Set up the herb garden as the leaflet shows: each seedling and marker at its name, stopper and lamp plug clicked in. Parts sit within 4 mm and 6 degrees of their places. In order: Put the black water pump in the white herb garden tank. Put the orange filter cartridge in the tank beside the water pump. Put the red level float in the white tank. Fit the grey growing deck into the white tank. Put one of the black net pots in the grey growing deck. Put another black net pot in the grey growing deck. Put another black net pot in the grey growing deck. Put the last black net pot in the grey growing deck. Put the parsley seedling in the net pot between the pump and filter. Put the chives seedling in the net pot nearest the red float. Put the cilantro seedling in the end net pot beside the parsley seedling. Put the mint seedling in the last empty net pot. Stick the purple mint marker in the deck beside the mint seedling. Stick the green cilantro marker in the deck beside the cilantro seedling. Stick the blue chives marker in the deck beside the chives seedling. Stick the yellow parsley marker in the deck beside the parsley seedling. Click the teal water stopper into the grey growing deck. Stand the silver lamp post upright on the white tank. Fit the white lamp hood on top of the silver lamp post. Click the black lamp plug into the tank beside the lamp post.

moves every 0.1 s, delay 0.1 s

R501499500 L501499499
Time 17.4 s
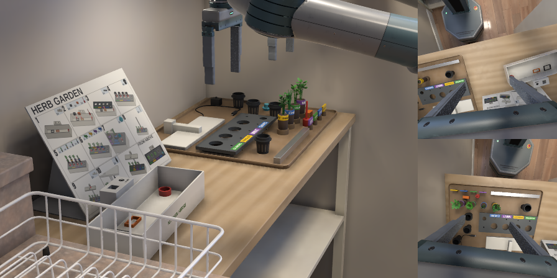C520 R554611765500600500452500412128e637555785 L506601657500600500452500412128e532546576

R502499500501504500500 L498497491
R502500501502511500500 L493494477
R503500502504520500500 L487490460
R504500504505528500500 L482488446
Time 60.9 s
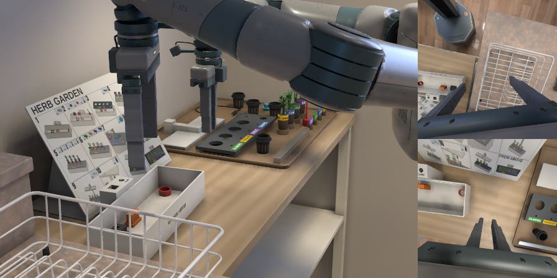C520 R499636659500600499536501593024e546571731 L471593504500600500493500400128e540548459

R552495575501501499500
R551494574
R552495574500501499500
R551494574500501499500
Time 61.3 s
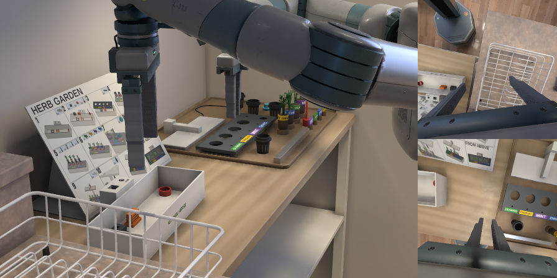C520 R516634684500600499537501593024e571571749 L471593504500600500493500400128e540548459

R551494574
R551494573501501499500e585502520
R551494573
R552494573501502500500
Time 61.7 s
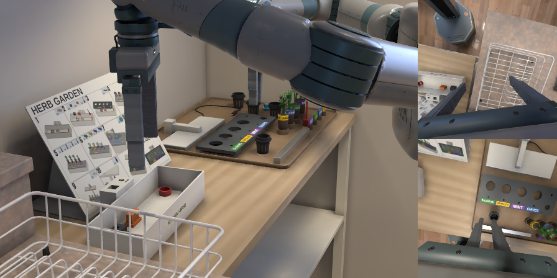C520 R532632708500600499538501593024e600573759 L471593504500600500493500400128e540548459

R552494573
R551494572
R551494572e568505494
R551496572501501499500e561506491
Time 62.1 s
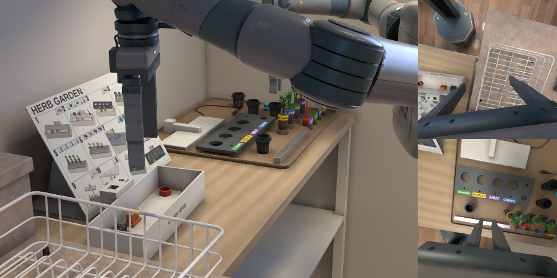C520 R549631733500600499539501592024e629574761 L471593504500600500493500400128e540547459

R550498572e554507488
R548505569e547505488
R545513564501501500500e540504488
R538525553e533504489
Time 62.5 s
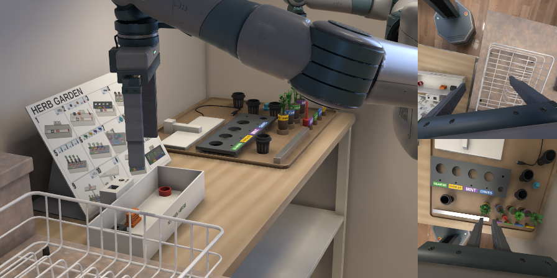C520 R565630756500600499540501592024e649576757 L471593504500600500493500400128e540548459

R530534541e523503492
R519540526e513502495
R511540514e505501498
R505528505e502502499
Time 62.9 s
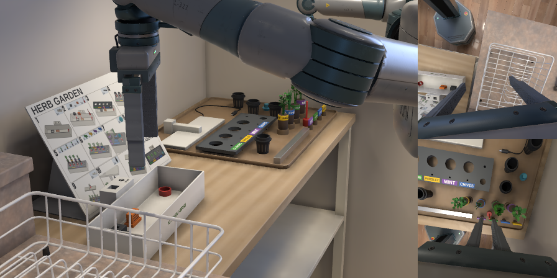C520 R576640772500600499541501591024e658577754 L471593504500600500493500400128e540547459

hold
hold
hold
hold
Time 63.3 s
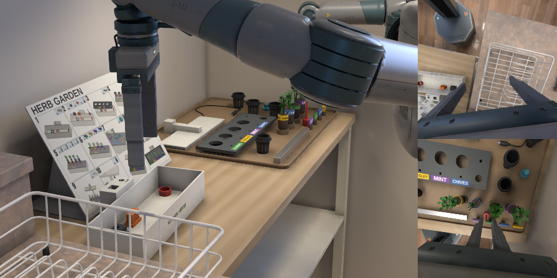C520 R577648773500600500541500591024e659577754 L471593504500600500493500400128e540547459

hold
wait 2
R500499497
hold
R500499497
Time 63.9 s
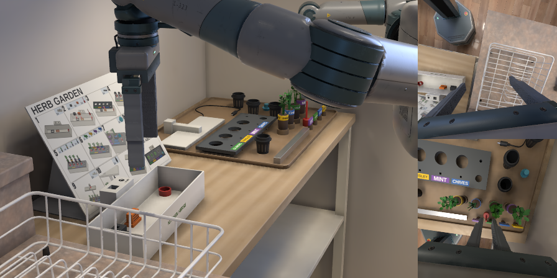C520 R577648773500600500541500591024e659577754 L471593504500600500493500400128e540547459

hold
hold
hold
R502512498500501500500
R503524497
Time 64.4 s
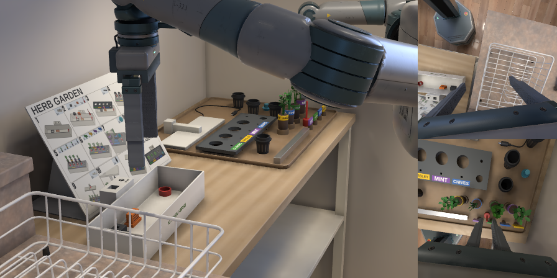C520 R576648773500600500541500591024e659577754 L471593504500600500493500400128e540547459

R503529497
R502524498
R501514499
hold
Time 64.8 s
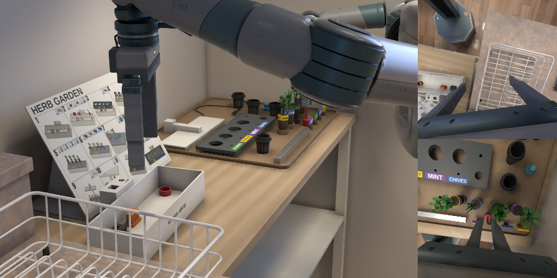C520 R577656772501600500541500591024e659577754 L471593504500600500493500400128e540547459

R501501499
hold
R501499499500500500476
hold
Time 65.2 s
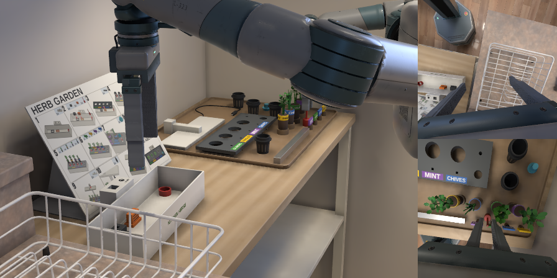C520 R577658772501600500541500591024e659577754 L471593504500600500493500400128e540547459

hold
hold
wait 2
R501484499
R501468499e503501499
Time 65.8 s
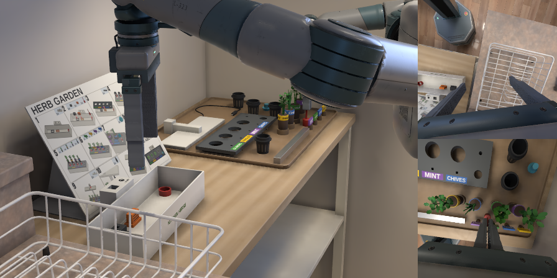C520 R577658772501600500541500591004e659577754 L471593504500600500493500400128e540547459

R500453497e503502499
R499446494500499500500
R497443491500498500500
R495443488500496500500
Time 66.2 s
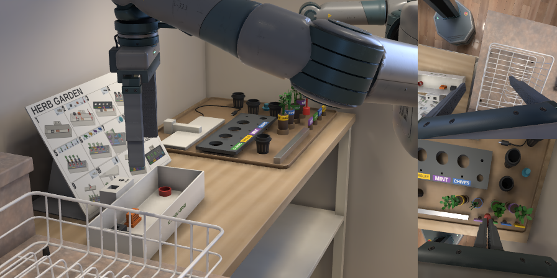C520 R577645771500600500541500591004e660577753 L471593504500600500493500400128e540547459

R493444483500495499500
R490446478500494499500e483489506 Le499500501
R487450472500492499500e481481507 Le499500501
R484454466500490499500e479476507 Le499500501
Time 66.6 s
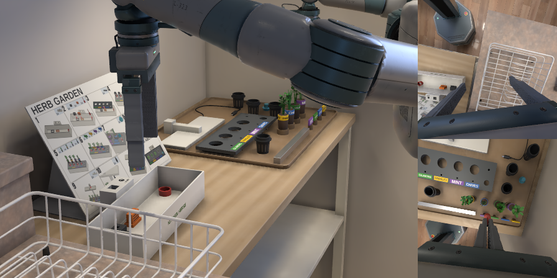C520 R574627767500600500537500593004e657575754 L471593504500600500493500400128e540547459

R480460457500487500500e471483508
R475466449499485500500e465493510
R472474442499483500500
R470482439499482500500
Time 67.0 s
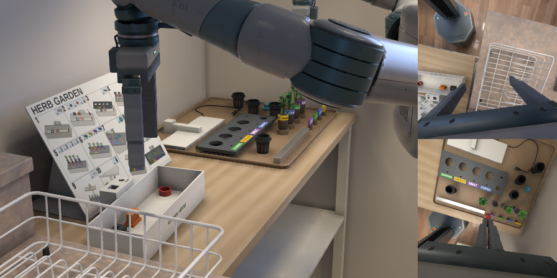C520 R568613754500600501524499597004e649569757 L471593504500600500493500400128e540547459

R469491437499482500500
R469498436499482500500
R469504436499481500500
R468508436499481500500
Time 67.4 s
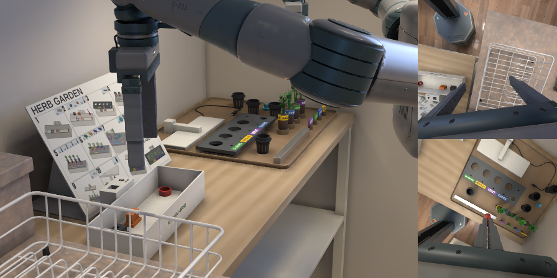C520 R557609734500600501504499600004e633570760 L471593504500600500493500400128e540547459

R467510438499481500500
R465510439499481500500
R463510440499481500500e424506491 Le499501501
R461511441500481500500e421505485
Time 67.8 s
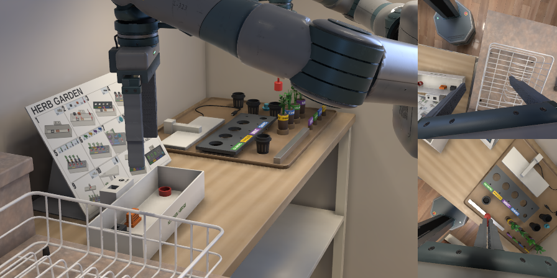C520 R546612714501600501482500598004e611572761 L471593504500600500493500400128e540547459

R459511443500481500500
R457511444500481501500
R456510445499481501500
R455511446499481501500e431500470
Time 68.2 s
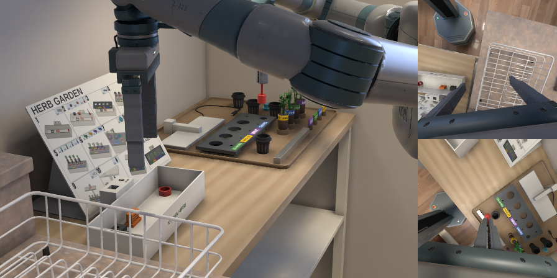C520 R532616695501600501461500592004e585574755 L471593504500600500493500400128e540547459

R454510448499481501500e435497467
R453510449500481501500e439490464 Le498500502
R452511450500481501500e443491462
R450511451500481501500e445494459
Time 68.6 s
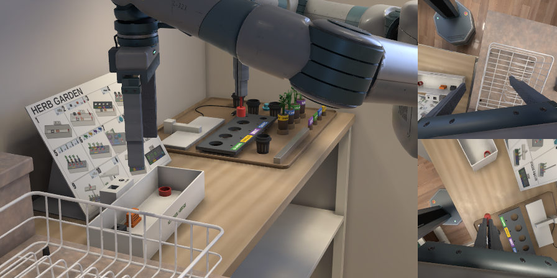C520 R517620677501600501442500581004e563574744 L471593504500600500493500400128e540547459

R449510452500482501500e447500456
R449510453499482501500e451503455
R448511454499482501500
R448513455499481501500
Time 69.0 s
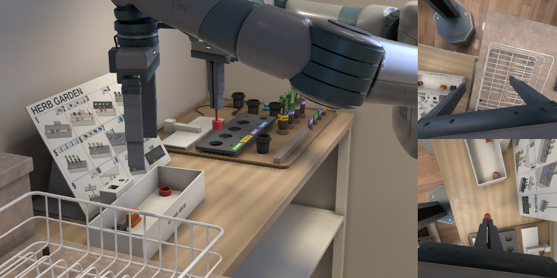C520 R500623661502600501426501567004e545572730 L471593504500600500493500400128e540547459

R448516455500481501500
R450519456500482501500
R453525460500483502500
R458531465500485502500
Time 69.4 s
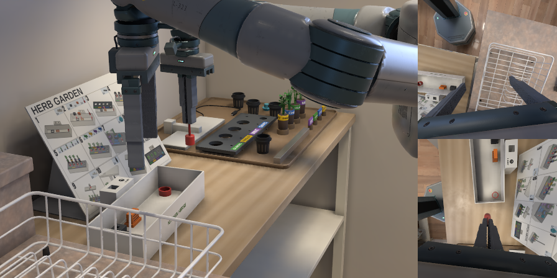C520 R483628646502600501413501550004e531574713 L471593504500600500493500400128e540547459

R466539472499488502500
R474544480500491501500
R485545489
R493539496500497501500
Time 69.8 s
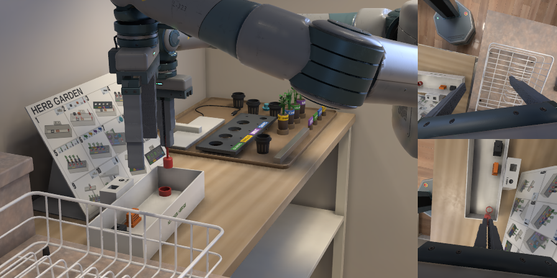C520 R470640635501600501407501536004e524580700 L471593504500600500493500400128e540547459

R498526500
hold
hold
hold
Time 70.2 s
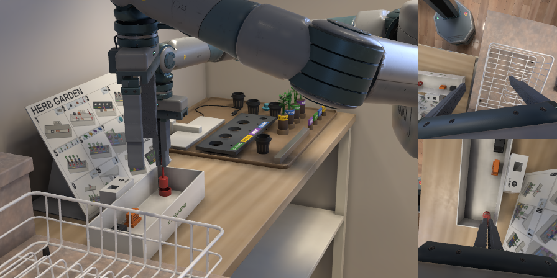C520 R468651633501600501406500533004e523585698 L471593504500600500493500400128e540547459

hold
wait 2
R502499502
R502499503
hold
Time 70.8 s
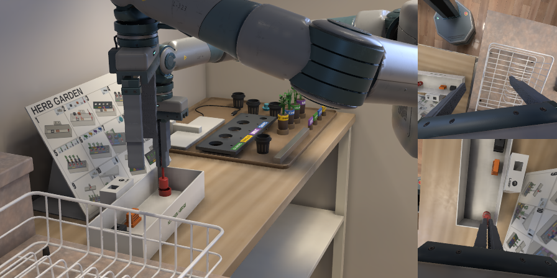C520 R468651633501600501406500534004e523586698 L471593504500600500493500400128e540547459

hold
hold
R502501500
R503502499
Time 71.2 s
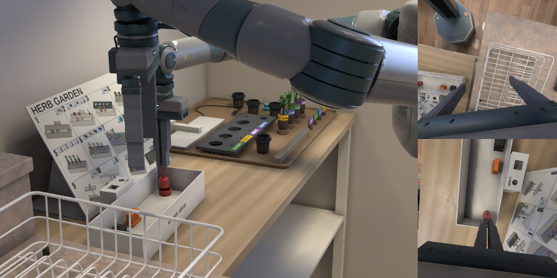C520 R468651634501600501406500534004e523586698 L471593504500600500493500400128e540547459

R503503499
R502503499
R502503500
R501503500
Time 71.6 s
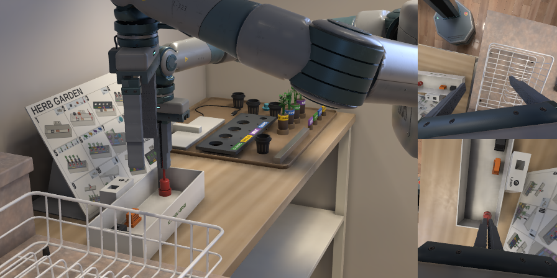C520 R469652633501600501406500534004e523586698 L471593504500600500493500400128e540547459

hold
hold
hold
R501503501
R501506501
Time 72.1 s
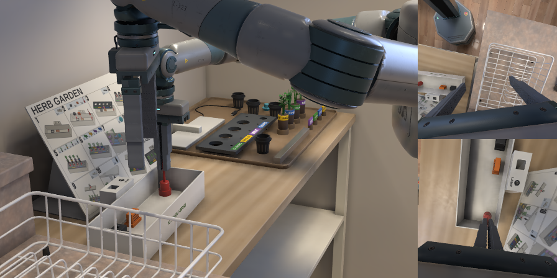C520 R469653633501600501406500534004e523587698 L471593504500600500493500400128e540547459

R502508501
R501507501
hold
R501502501
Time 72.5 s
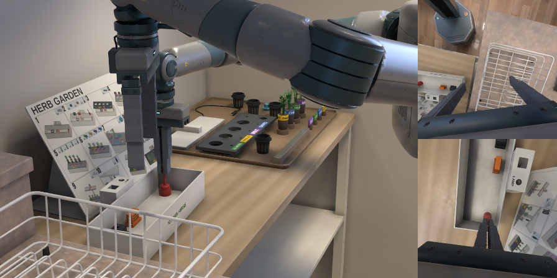C520 R469656633501600501406500534004e524588698 L471593504500600500493500400128e540547459

hold
hold
R501500501499500500513
hold
R501499501
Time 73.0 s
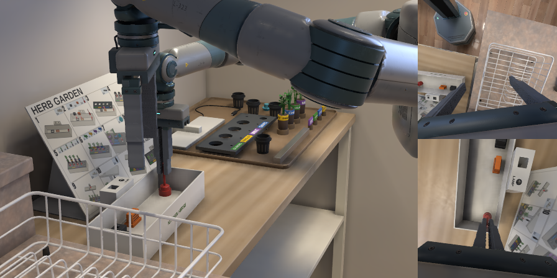C520 R469656633501600501406500533018e524588698 L471593504500600500493500400128e540547459

hold
hold
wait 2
R501484501
R503471504500502501540
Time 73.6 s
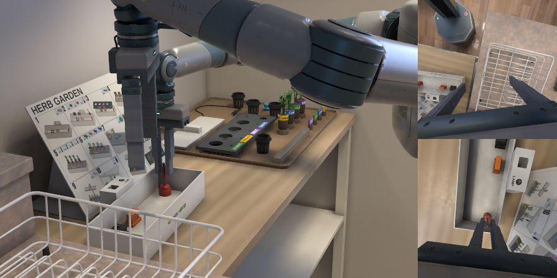C520 R469656633501600500406501534017e524588698 L471593504500600500493500400128e540547459

R509466518500507501540
R517474536500515500540
R525487556500522500540
R529497569500528500540
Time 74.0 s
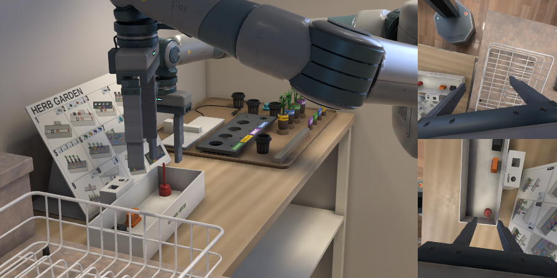C520 R470648636500600500407500537057e526584703 L471593504500600500493500400128e540547459

R532504576500531500540
R534507578500532499500
R535507578500532499500
R534507578500532499500
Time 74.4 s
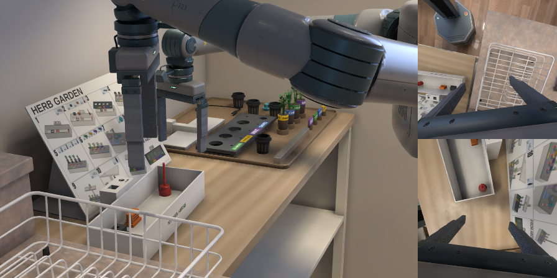C520 R480647661500600500426499568126e539585723 L471593504500600500493500400128e540547459

R534507578500532500500e556499549
R534507579500532500500e558498545
R535507579500532500500e559495541
R535506578500532499500
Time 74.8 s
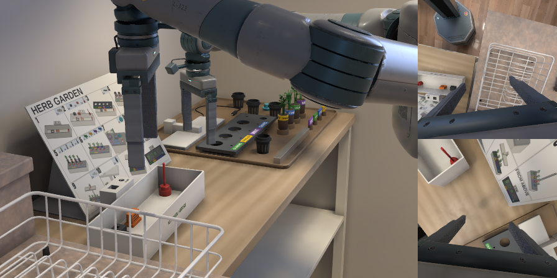C520 R491650687500600500456500590126e558585740 L471593504500600500493500400128e540547459

R535507578500532499500
R534507578500532499500
R534507578500532500500
R534507578500532500500
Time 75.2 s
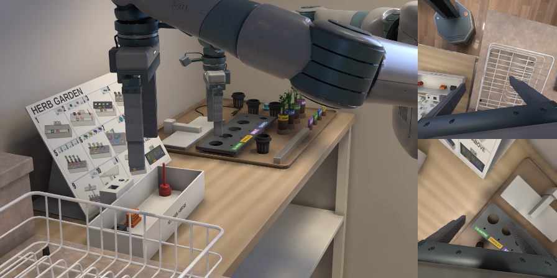C520 R502652713500600500492501600126e578583752 L471593504500600500493500400128e540547459

R534507576501531500500
R532508572501530500500
R525513557501524500500
R518518540501516500500
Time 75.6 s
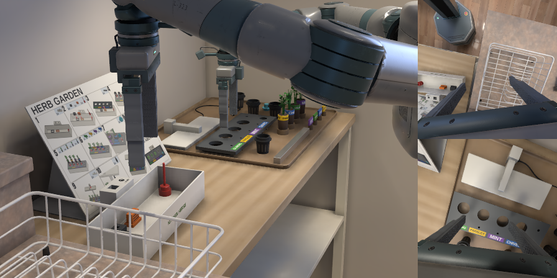C520 R513655738500600499527501596126e596582758 L471593504500600500493500400128e540547459

R510516521501508500500
hold
hold
hold
